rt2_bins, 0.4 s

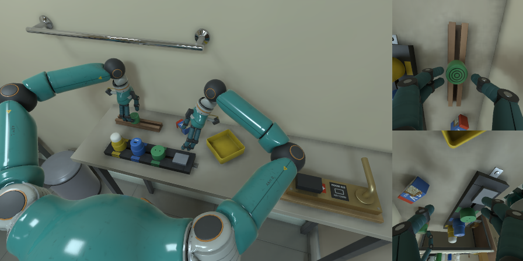R 465 -83 78, -14 45 -88, -95 -30 0, 89, tips 0 -54 146, 12 53 146, -12 53 147. L 567 176 68, 6 -1 -100, 99 -10 6, 50, tips 0 34 145, 12 -34 147, -12 -33 147. Base. Camera -41 -238 705, 65 14 -75, 18 -98 -4

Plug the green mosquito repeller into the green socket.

0 128 128 128 128 128 128 74 128 128 128 128 128 128 128 128 128 128 129 111 128 128 128 154 128 128 128 128 128 128 128 128 128 128 128 128
